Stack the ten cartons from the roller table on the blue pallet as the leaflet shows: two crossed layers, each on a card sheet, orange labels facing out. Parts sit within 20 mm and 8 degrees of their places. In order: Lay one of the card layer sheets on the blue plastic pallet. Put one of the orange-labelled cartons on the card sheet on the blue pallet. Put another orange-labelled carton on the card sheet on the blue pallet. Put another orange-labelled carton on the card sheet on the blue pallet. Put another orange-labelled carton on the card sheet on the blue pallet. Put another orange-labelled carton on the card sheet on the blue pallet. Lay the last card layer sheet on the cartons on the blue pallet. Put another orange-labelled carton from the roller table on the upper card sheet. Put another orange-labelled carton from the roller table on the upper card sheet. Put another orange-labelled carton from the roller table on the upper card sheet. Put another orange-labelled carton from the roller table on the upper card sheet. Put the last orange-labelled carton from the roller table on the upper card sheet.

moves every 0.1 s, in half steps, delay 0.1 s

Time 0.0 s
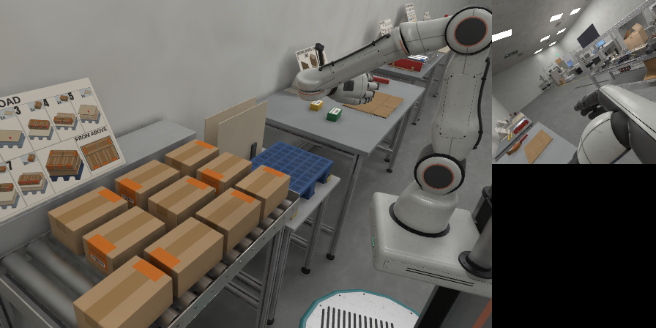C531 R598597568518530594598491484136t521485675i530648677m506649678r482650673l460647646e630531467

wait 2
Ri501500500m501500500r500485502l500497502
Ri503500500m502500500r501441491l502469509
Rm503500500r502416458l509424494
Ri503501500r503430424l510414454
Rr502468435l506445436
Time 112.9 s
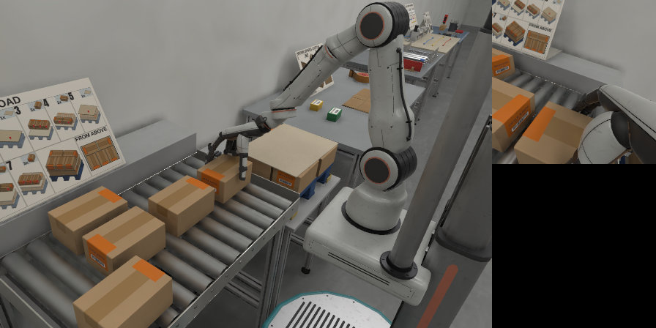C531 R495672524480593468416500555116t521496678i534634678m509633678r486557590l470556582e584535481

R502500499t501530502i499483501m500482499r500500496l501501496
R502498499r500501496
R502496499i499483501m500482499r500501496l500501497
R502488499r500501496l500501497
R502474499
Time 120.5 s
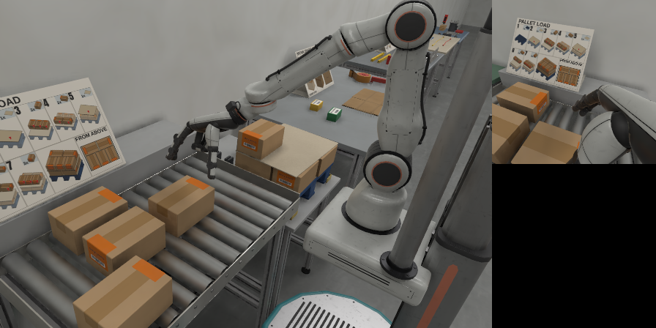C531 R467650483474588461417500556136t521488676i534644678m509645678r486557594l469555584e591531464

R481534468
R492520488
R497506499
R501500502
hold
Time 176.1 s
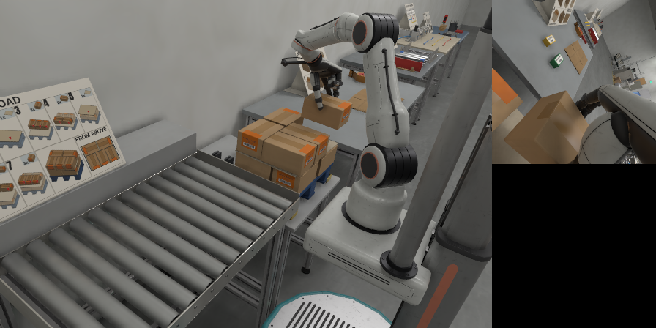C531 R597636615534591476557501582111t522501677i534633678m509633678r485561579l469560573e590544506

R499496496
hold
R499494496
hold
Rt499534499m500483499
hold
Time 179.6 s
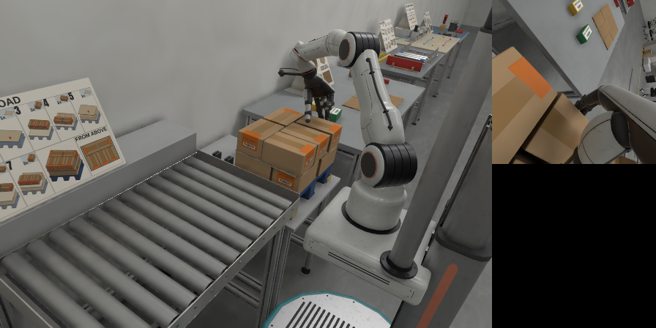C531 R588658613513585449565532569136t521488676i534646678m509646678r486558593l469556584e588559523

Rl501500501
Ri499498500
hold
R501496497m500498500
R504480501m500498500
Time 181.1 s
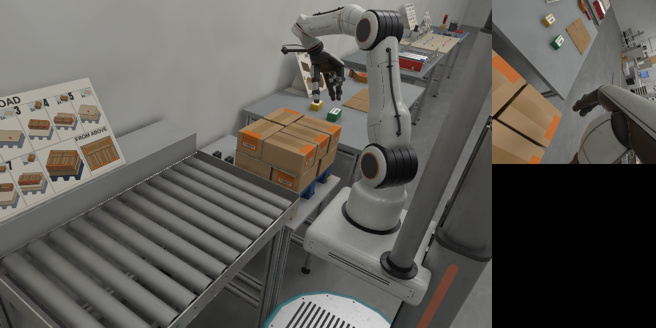C531 R591625598523589462568513572135t521489676i533645678m509645678r486557594l470556585e591540499

R501496491
hold
hold
R499500498499500498500
hold
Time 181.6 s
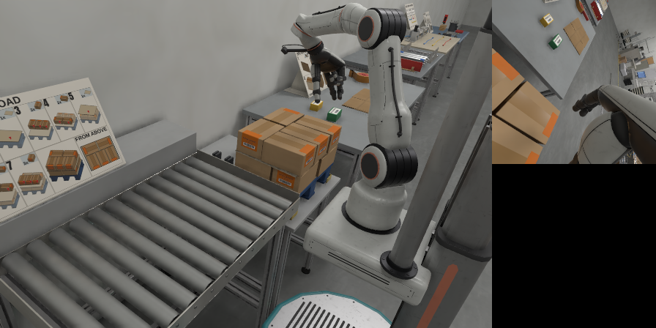C531 R591625597524589461569513572135t521489676i533645678m509645678r486557594l470556585e591540499

hold
R501498497
hold
hold
hold
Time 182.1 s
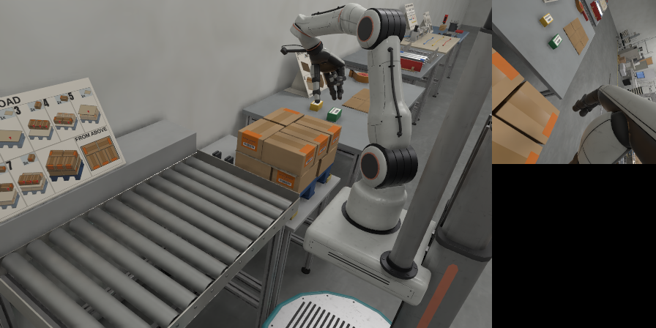C531 R591625597524589461569513572135t521489676i533645678m509645678r486557594l470556585e591540499

hold
hold
hold
hold
hold
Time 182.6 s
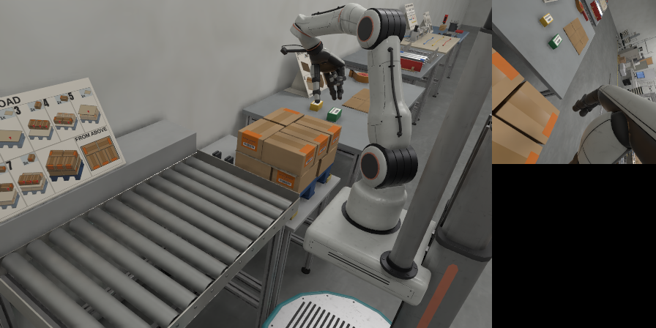C531 R591625597524589461569513572135t521489676i533645678m509645678r486557594l470556585e591540499

done
